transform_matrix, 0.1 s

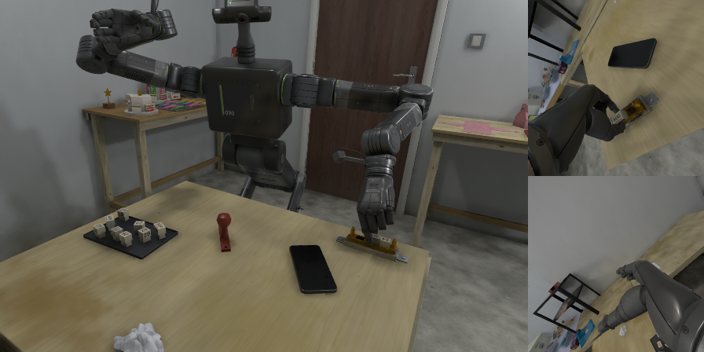R 512 -99 486, 72 68 -13, 69 -72 3, 96, tips 15 -12 123, 21 106 124, 4 106 125, -13 107 122, -28 104 102. L 439 497 39, -4 24 -97, -98 15 8, 9, tips 16 -31 124, 16 -64 126, 7 -45 63, -10 -43 56, -22 -41 51. Camera 1159 487 439, -87 -32 -36, -36 93 3
right matrix: 0.072 0.692 0.718 0.512 0.108 -0.721 0.684 -0.099 0.992 0.028 -0.127 0.486; gripper: 0.096; thumb: 0.015 -0.012 0.123; index: 0.021 0.106 0.124; middle: 0.004 0.106 0.125; ring: -0.013 0.107 0.122; little: -0.028 0.104 0.102
left matrix: -0.169 -0.985 -0.039 0.439 -0.957 0.155 0.243 0.497 -0.234 0.079 -0.969 0.039; gripper: 0.009; thumb: 0.016 -0.031 0.124; index: 0.016 -0.064 0.126; middle: 0.007 -0.045 0.063; ring: -0.010 -0.043 0.056; little: -0.022 -0.041 0.051

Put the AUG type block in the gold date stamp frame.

right matrix: 0.071 0.692 0.718 0.512 0.107 -0.721 0.684 -0.099 0.992 0.028 -0.125 0.486
left matrix: -0.169 -0.985 -0.038 0.440 -0.957 0.155 0.244 0.496 -0.234 0.078 -0.969 0.056; gripper: 0.011; thumb: 0.016 -0.029 0.124; index: 0.016 -0.065 0.126; little: -0.021 -0.041 0.051
